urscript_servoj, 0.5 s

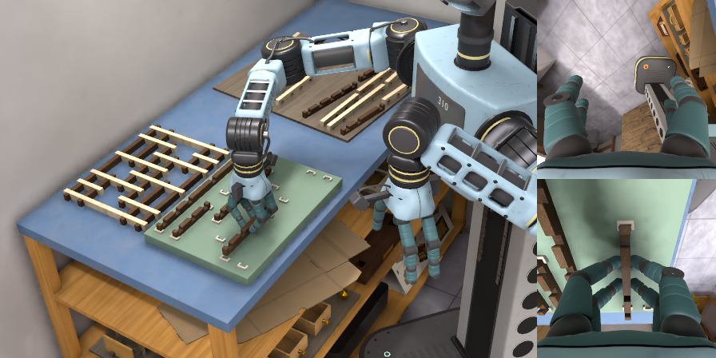R joints 80 29 -84 93 -99 91 115, 485 -84 853, 0 0 -100, -62 78 0, 6, tips 18 -12 130, 19 11 130, -19 11 130, -19 -11 130. L joints 141 79 -105 118 -64 115 -46, 342 330 1086, 0 0 -100, 0 -100 0, 112, tips 19 65 131, 19 -65 131, -19 -65 131, -19 65 131. Torso joints 622. Base. Camera 770 1152 1911, -20 -77 -60, -95 29 -6
servoj([1.4018, 0.5084, -1.4673, 1.6228, -1.7206, 1.5917, 2.0060]) # right
rq_move(240) # right
set_thumb([0.018, -0.012, 0.130]) # right
set_index([0.019, 0.011, 0.130]) # right
set_middle([-0.019, 0.011, 0.130]) # right
set_ring([-0.019, -0.011, 0.130]) # right
servoj([2.4530, 1.3719, -1.8407, 2.0646, -1.1145, 2.0056, -0.7995]) # left
rq_move(0) # left
set_thumb([0.019, 0.065, 0.131]) # left
set_index([0.019, -0.065, 0.131]) # left
set_middle([-0.019, -0.065, 0.131]) # left
set_ring([-0.019, 0.065, 0.131]) # left
set_torso([0.622])
set_base([0.000, 0.000, 0.0000])

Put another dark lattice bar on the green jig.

servoj([1.3837, 0.5067, -1.4791, 1.6144, -1.7374, 1.5702, 2.0009]) # right
rq_move(255) # right
set_thumb([0.018, -0.005, 0.127]) # right
set_index([0.019, -0.001, 0.125]) # right
set_middle([-0.019, -0.002, 0.124]) # right
set_ring([-0.019, 0.003, 0.124]) # right
set_base([0.000, 0.000, 0.0002])
